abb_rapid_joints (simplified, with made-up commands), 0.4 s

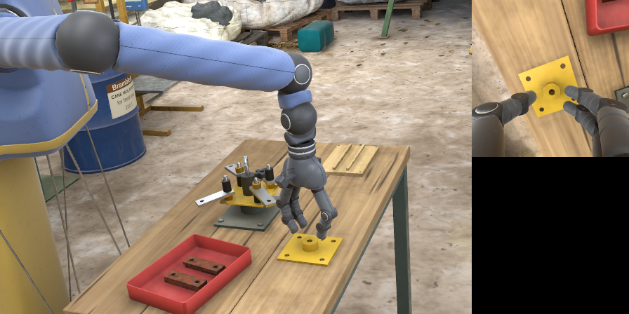R joints 101 45 -120 85 -69 9 -10, 842 -423 65, 0 0 -100, -77 64 0, 48, tips 0 -36 177, 15 34 178, -15 34 178. Torso joints 728. Base. Camera 975 -1810 816, -18 91 -37, 98 15 -12
MoveAbsJ [101.0,45.4,-120.0,85.4,-68.6,9.1,-10.2], v10, fine, tool0;
g_MoveTo 47.6;
Set_thumb [0.0,-35.9,176.5];
Set_index [15.2,34.1,178.3];
Set_middle [-15.2,34.5,178.1];
Set_torso [728.1];
Set_base [0.0,0.0,0.0];

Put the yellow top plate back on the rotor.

MoveAbsJ [99.0,45.1,-120.0,84.7,-67.1,8.2,-10.4], v80, fine, tool0;
g_MoveTo 47.5;
Set_thumb [0.0,-36.1,176.7];
Set_index [15.2,34.2,178.2];
Set_middle [-15.2,34.0,178.4];
